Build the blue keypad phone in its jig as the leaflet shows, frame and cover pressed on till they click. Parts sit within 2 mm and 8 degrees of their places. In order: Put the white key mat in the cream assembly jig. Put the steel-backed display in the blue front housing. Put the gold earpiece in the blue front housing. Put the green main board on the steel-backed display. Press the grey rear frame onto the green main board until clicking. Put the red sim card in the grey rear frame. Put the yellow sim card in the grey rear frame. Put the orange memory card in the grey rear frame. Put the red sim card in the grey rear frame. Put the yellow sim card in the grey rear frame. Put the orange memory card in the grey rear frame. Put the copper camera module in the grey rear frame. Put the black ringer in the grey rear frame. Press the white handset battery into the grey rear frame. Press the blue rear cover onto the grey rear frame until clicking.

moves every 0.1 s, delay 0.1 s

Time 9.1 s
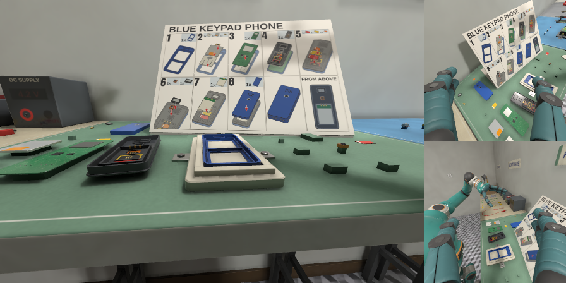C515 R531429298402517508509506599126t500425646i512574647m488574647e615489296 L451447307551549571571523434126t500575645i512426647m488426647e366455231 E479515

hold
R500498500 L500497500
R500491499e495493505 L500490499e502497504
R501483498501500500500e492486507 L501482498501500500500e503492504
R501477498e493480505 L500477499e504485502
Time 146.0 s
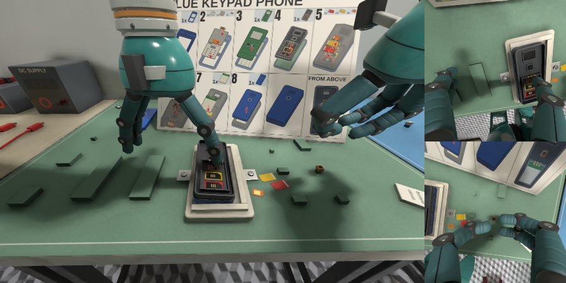C534 R551527297497594533597495522012t500485629i512514631m488514631e620467247 L489536299500600500597500475126t500575645i512426647m488426647e416468305 E517534

L501505498
L500502496
Lt500500501
L500501498
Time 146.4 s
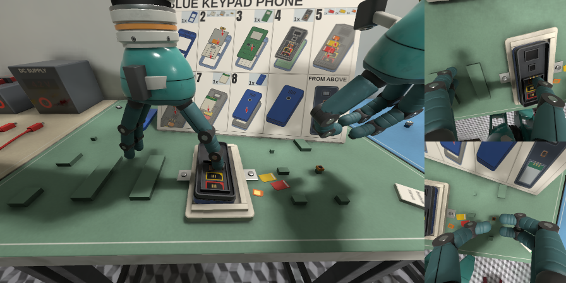C534 R551527297497594533597495522012t500485629i512514631m488514631e620467247 L490538299501600500597499475126t500575645i512426647m488426647e416469305 E517534

L500496498
L500492498
L500488499
L500488500
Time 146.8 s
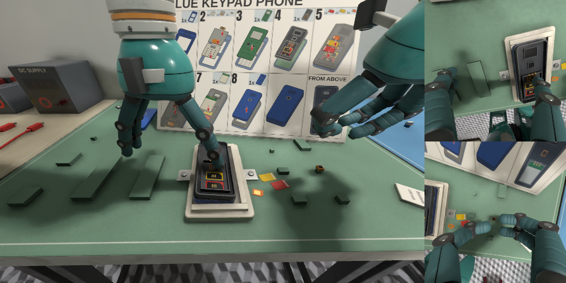C534 R551527297497594533597495522012t500485629i512514631m488514631e620467247 L490536298501600500597499475126t500575646i512426647m488426647e416468305 E517534

L500493500
hold
L500499500
hold
hold
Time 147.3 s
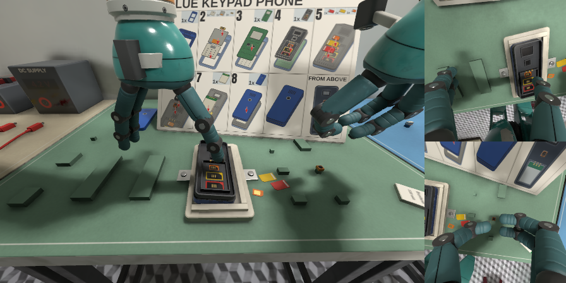C534 R551527297497594533597495522012t500485629i512514631m488514631e620467247 L490532298500600500597500475126t500575646i512426647m488426647e416467305 E517534

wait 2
L494498499500496500500
L486496497500491501500
L479497494500487501500
L476500493500485500500
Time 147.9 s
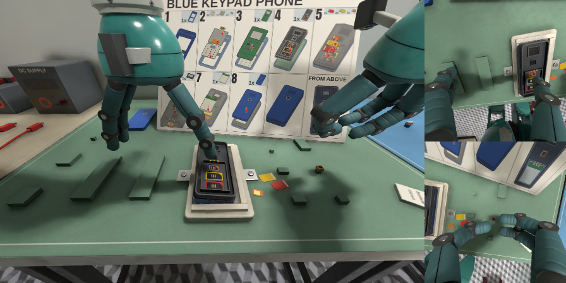C534 R551527297497594533597495522012t500485629i512514631m488514631e620467247 L486531297500600500599500484126t500575646i512426647m488426647e413466304 E517534

L479503494500487500500
L484504496500490500500
L492503498
L498501499
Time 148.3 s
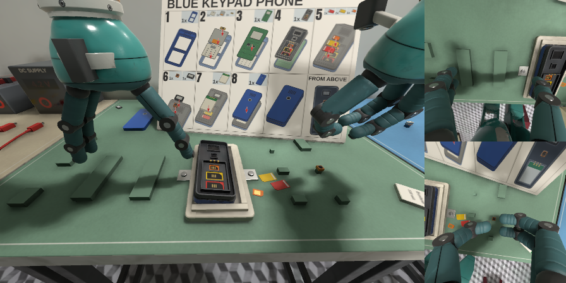C534 R551527297497594533597495522012t500485629i512514631m488514631e620467247 L478532295500600500600500501126t500575646i512426647m488426647e404464300 E517534

hold
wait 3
L500500500500499500500
hold
hold
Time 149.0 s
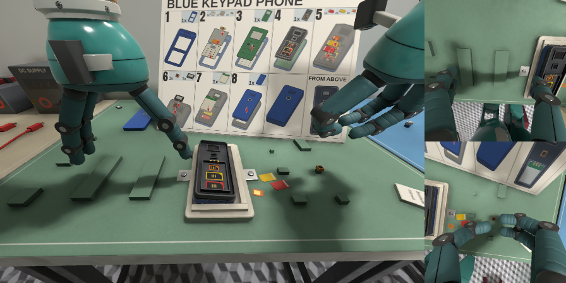C534 R551527297497594533597495522012t500485629i512514631m488514631e620467247 L477532295500600500600500503126t500575646i512426647m488426647e404465299 E517534

L500507500
L500514500e502505501
L500514500
L501509500
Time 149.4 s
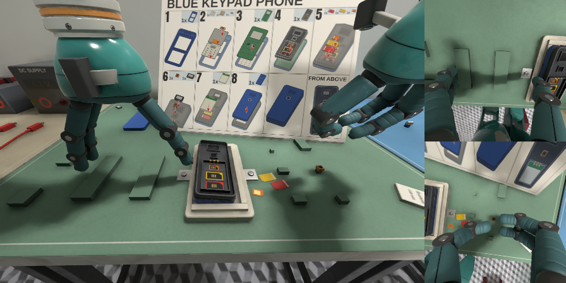C534 R551527297497594533597495522012t500485629i512514631m488514631e620467247 L477536295500600500600500503126t500575646i512426647m488426647e404466299 E517534

L503505500
L504502500
L505500500
L505500500
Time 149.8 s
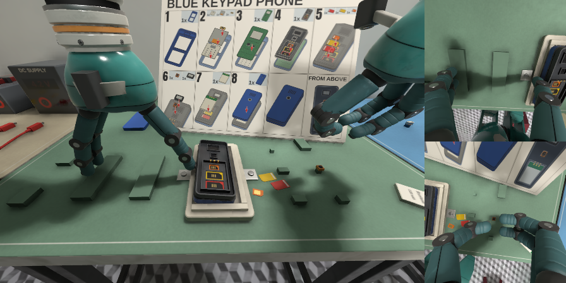C534 R551527297497594533597495522012t500485629i512514631m488514631e620467247 L478538295500600500600500503126t500575646i512426647m488426647e405467300 E517534

L504500500
L503500500
hold
hold
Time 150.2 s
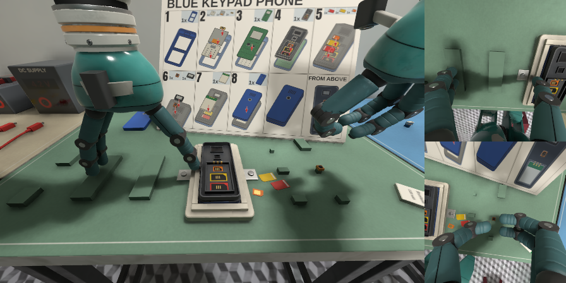C534 R551527297497594533597495522012t500485629i512514631m488514631e620467247 L480538295500600500600500502126t500575646i512426647m488426647e407468301 E517534

L497500500
L495500500
L496500500
L499499500
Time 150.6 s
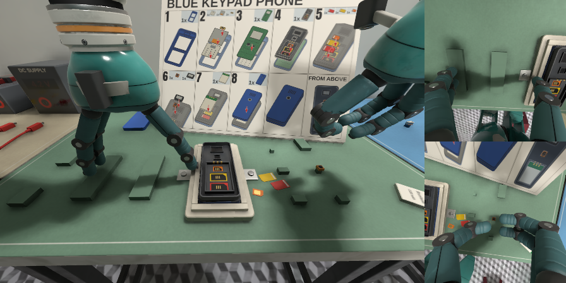C534 R551527297497594533597495522012t500485629i512514631m488514631e620467247 L479538295500600500600500503126t500575646i512426647m488426647e406468300 E517534

L500495500
L500490500
L499488500
L499488500
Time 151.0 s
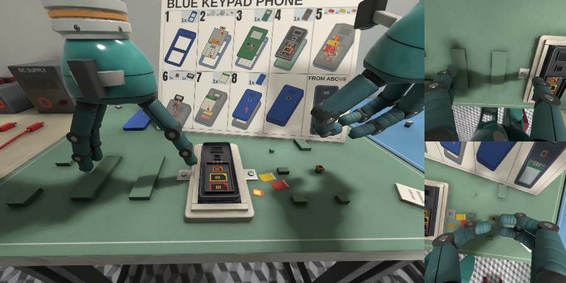C534 R551527297497594533597495522012t500485629i512514631m488514631e620467247 L479535295500600500600500503126t500575646i512426647m488426647e405466300 E517534

L500492500
hold
hold
hold
hold
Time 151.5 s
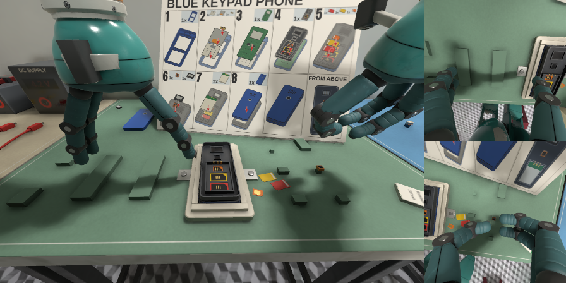C534 R551527297497594533597495522012t500485629i512514631m488514631e620467247 L479532295500600500600500503126t500575646i512426647m488426647e405464300 E517534

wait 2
R498500499499507502500t500492500i500507500m500508500 L497498501500494500500t500491500i500509500m500508500
R496501498498514505500 L494495503501486500500t500488500i500512500m500512500
R493502497497522507500t500494500i500506500 L490491505502476500500t500490499i500511500m500511500
R492503496496530509500 L486488507502468500500t500492499i500511500m500511500
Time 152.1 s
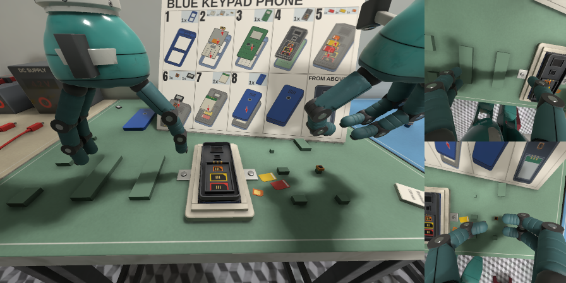C534 R550527297497595532599499512022t500479629i512519631m488519631e620468248 L477531295500600501599500513116t500567646i512434647m488434647e404464299 E517534

R490503496495535510500 L484487509503463499500t500493500i500511500m500511500e484486489
R490504496494538511500 L482487510503460499500t500494500i500511500m500511500e482484487
R490505496495539511500 L481487510503458498500t500494500i500511500m500511500
R490505496495540510500 L480489510503458498500t500493499i500511496m500511497
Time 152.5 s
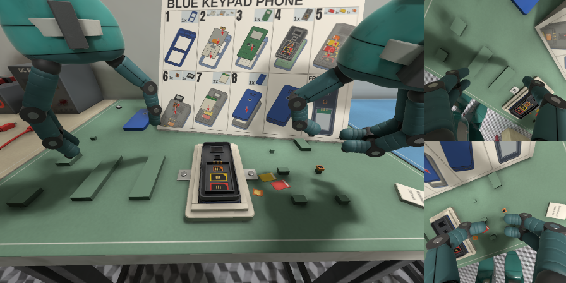C534 R546529295498597525588514455027t500477629i512521631m488521631e616473251 L469525299500600505573497568091t500557646i512449647m488448647e397458295 E517534

R490505495495540509500 L479492511503458498500t500493500i500511492m500511493
R491506496495539508500 L478494511504458497500t500492500i500513486m500512487
R491506496495539507500e491510506 L478496511504458496500t500491497i500512487m500512486
R491507496495540507500 L478498512503458496500t500491494i500511492m500511491
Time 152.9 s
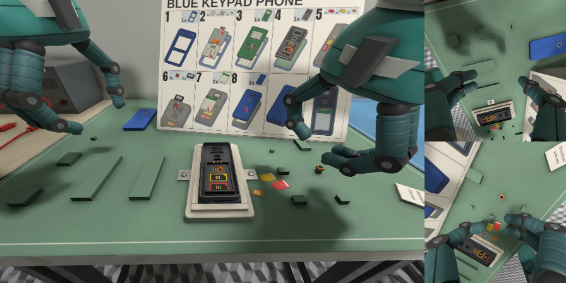C534 R542531293498598520551518416027t500477629i512521631m488521631e612479254 L461522304500600509525491596070t500550646i512463639m488462640e388454287 E517534

R492507496495540506500 L478501512503459495500t500491491i500510497m500510496
R492508497494540506500 L478504511503459495500t500488487i500506499m500509499
R492508497494540505500 L479506511503458495500t500489489i500506499m500506499
R493509497495540504500 L479508511504459494500t500491494i500505500m500505500
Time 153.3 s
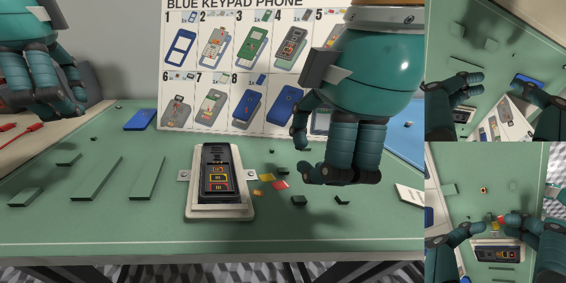C534 R538534291498599513492513401027t500477629i512521631m488522631e608485256 L451522309500599514462487592044t500536636i512475631m488475631e382451279 E517534

R493509497495540503500 L481508510504463494500t500494498i500505500m500504500
R493508497494539502500e490506505 L484508508503467495500t500495500i500503500
R494507497494534501500e493497506 L488507506502474496500t500495500
R495506498495528500500e494499505 L491505505501482497500t500496499m500501499
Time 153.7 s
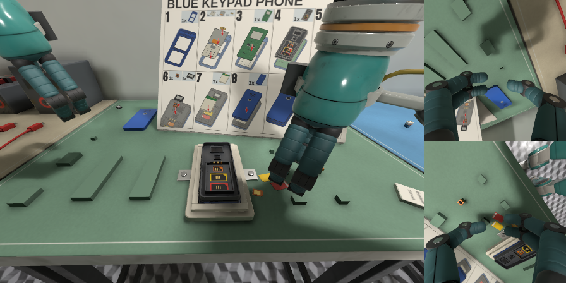C534 R535538289499600504432503427027t500477629i512521631m488522631e603490258 L442526314499598519415489552028t500526630i512481631m488481631e378450273 E517534

R496504499497520500500 L496502502501491498500t500492497i500505498m500505498
R498503499498512500500 L499501500t500499500i500501500m500501500
R499501500499506500500 Lt500495498i500505498m500505498
Lt500500501i500498501m500498501
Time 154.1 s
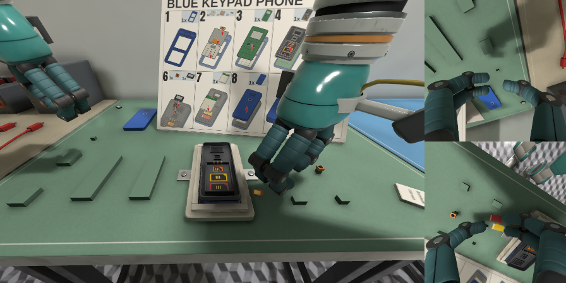C534 R533540288500600500415500447027t500477629i512521631m488522631e601491259 L440527314499598520409491541020t500521628i512483630m488483630e377449271 E517534

hold
hold
hold
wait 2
R500507499
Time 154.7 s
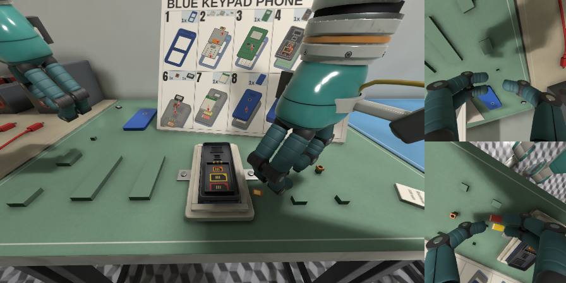C534 R533540289500600500415500448027t500477629i512521631m488522631e601491259 L440527314499598520409491541021t500520629i512482631m488482630e377449271 E517534

R500515499
R500517500500501500500
R500514500
R500508500
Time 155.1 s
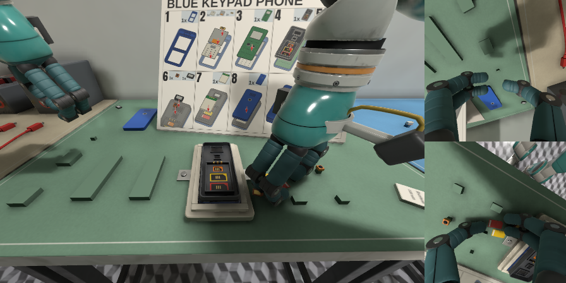C534 R533545288500600499414500448027t500477629i512521631m488522631e601493258 L441527314499598520409491541021t500520629i512482631m488482630e377450272 E517534

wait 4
Rt500500501i500501501
hold
hold
Rm500501501
Ri500501501
Rt500504501i500497501m500496501
Rt500505500i500495500m500495500
Rm500495500
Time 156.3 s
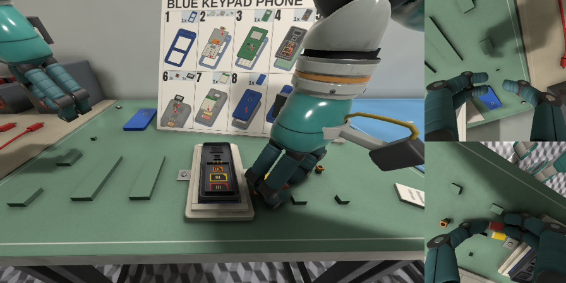C534 R533547289500600500414500449027t500478629i512521630m488521630e601494258 L441527314499598520409491541021t500520629i512482631m488482630e377450272 E517534

Rt500503500i500495500m500495500
Rt500498500i500501500m500499500
Rt500500499i500499499m500498499
Rt500501499m500498499
Rt500503499i500498499m500497499
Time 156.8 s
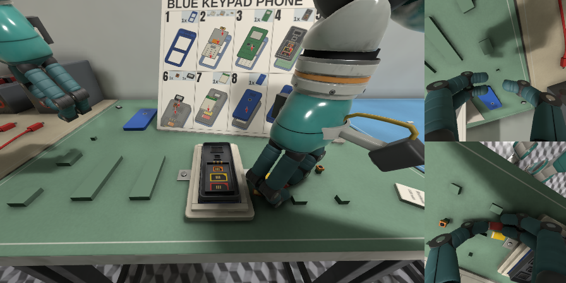C534 R533547289500600500414500449018t500481629i512516630m488517630e601494258 L441527314499598520409491541021t500520629i512482631m488482630e377450272 E517534

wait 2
R500495499i500499500
R500489499
R500486500501497500500
R499486500501491500500
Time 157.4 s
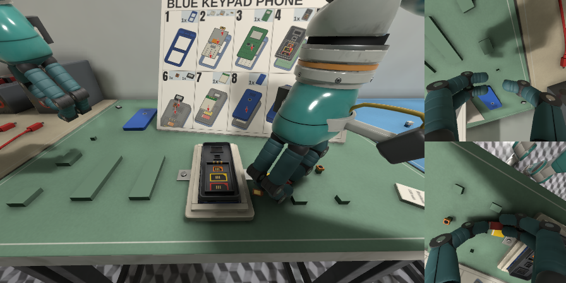C534 R533544288500600500414500448017t500482629i512514629m488518631e601493258 L441527314499598520409491541021t500520629i512482631m488482630e377449271 E517534

R497487500502481500500
R496488499503471500500
R494489499503465500500
R491490499504462500500
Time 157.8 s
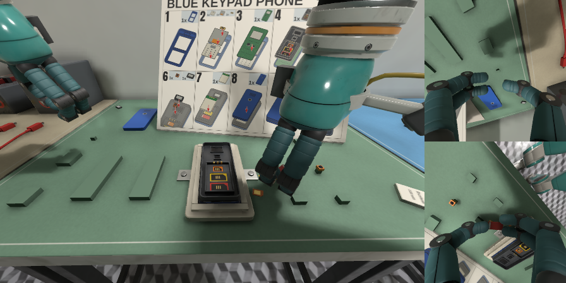C534 R532538288499600503437502423017t500482629i512514629m488518631e601489259 L441527314499598520409491541021t500520629i512482631m488482630e377449271 E517534

R489491498504461499500i500499500m500495498
R488492498503460499500
R487492498503460498500
R487493498503460498500
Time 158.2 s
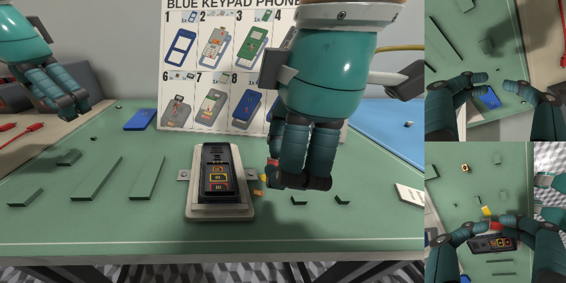C534 R527534288497600508492507401017t500481629i512513629m488517631e600484262 L441527314499598520409491541021t500520629i512482631m488482630e377449271 E517534

R486494499502460498500
R486496499501460497500
R486498498501460497500
R485499498500460497500
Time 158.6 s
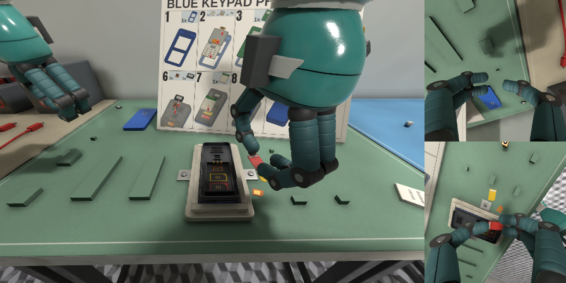C534 R521532287496600508551509414017t500481629i512513629m488517631e596480266 L440527314499598520409491541021t500520629i512482631m488482630e377449271 E517534

R485501499500461497500
R485502499499461497500
R486503498498460497500
R486504499498460497500
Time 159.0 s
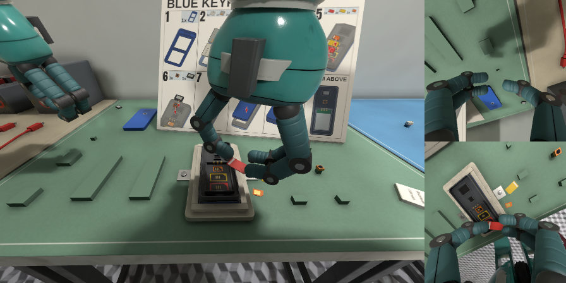C534 R515532286497600506587506451017t500481629i512513629m488517631e590477269 L441527314499598520409491541021t500520629i512482631m488482630e377449272 E517534

R487504499498463497500
R489505499498468498500
R493508499498477499500
R497510500499485499500
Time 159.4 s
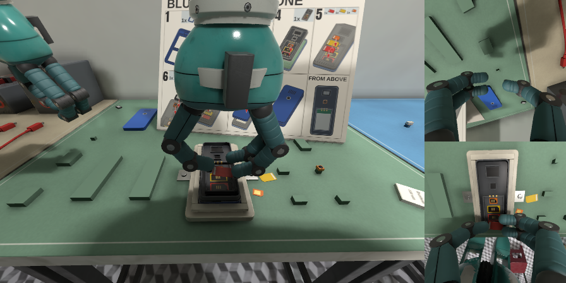C534 R509535286499600501600501509017t500481629i512513629m488517631e583475272 L441527314499598520409491541021t500520629i512482631m488482630e377449271 E517534

R500507500
R500502500500498500500
hold
hold
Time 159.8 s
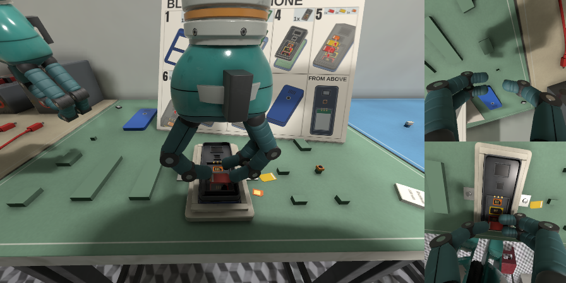C534 R509537285500600500598500519017t500481629i512513629m488517631e582476272 L441527314499598520409491541021t500520629i512482631m488482630e377449271 E517534

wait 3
R500506501500501500500
R499512501500502500500
R499509501
R500503500
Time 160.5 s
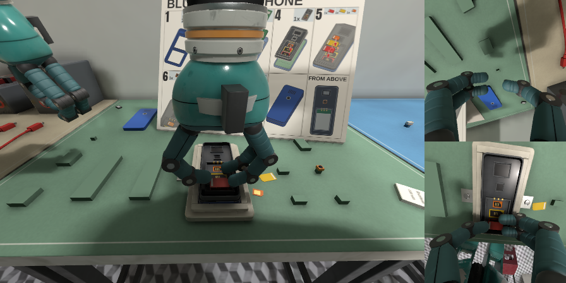C534 R508539286500600500599500517017t500481629i512513629m488517631e581478272 L440527314499598520409491541021t500520629i512482631m488482630e377449271 E517534

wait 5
Rt500501499m500497499
Rt500499500m500499500
Rt500498500i500502500m500502500
Rt500497500i500503500m500504500
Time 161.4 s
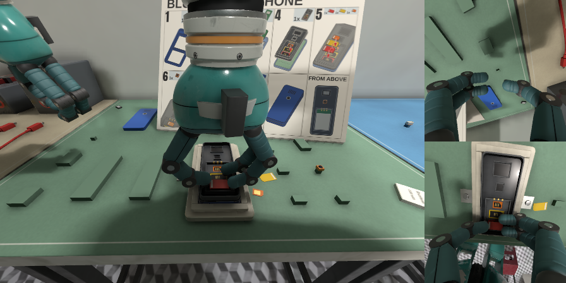C534 R508540286500600500599500517017t500481629i512513629m488517631e582478272 L441527314499598520409491541021t500520629i512482631m488482630e377449271 E517534

Rt500497500i500507500
Ri500506501m500503500
Ri500505501
hold
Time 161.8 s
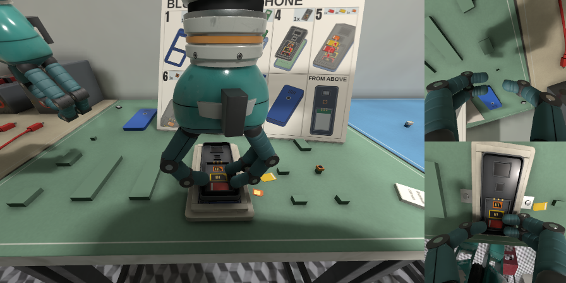C534 R508540286500600500599500517025t500478629i512519630m488521630e582478272 L441527314499598520409491541021t500520629i512482631m488482630e377449271 E517534

hold
hold
R501494500500505500500t500505500i500496500m500496500
R502488501500511501500t500506498i500497499m500497499
R506489503501520501500t500514493i500490495m500490495
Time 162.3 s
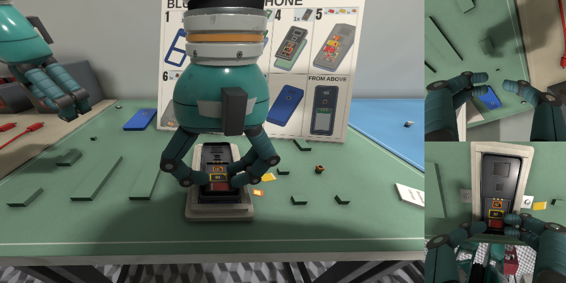C534 R508540286500600500599500516026t500478629i512521630m488521630e582478272 L441527314499598520409491541021t500520629i512482631m488482630e377449272 E517534

R511492504501529501500t500501501i500498501m500498501
R514495505501535501500t500502499i500496499m500496499
R515496506500538501500t500494503i500503502m500502502
R515498506500539501500t500497502i500502501
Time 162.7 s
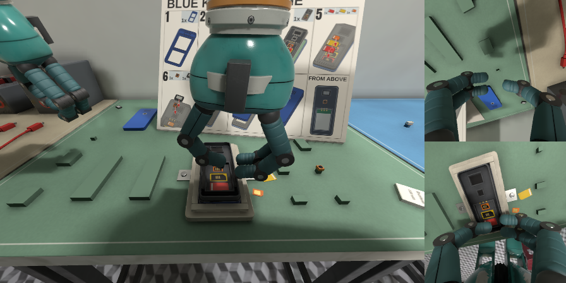C534 R513535287499600502596502473012t500486627i512515629m488515629e586477270 L441527314499598520409491541021t500520629i512482631m488482630e377449271 E517534

R515501506500539500500i500502502
R515503506499538500500m500501501
R515505506499539501500
R515507505499539500500
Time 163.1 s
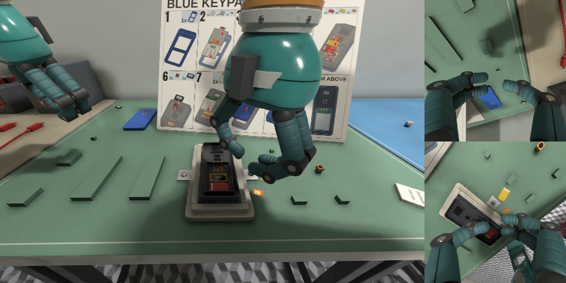C534 R519535290499600502565502424017t500483629i512517631m488516630e591479268 L440527314499598520409491541021t500520629i512482631m488482630e377449271 E517534

R513508505499538500500
R511508505499534500500
R510507504498528500500
R507505503499521500500
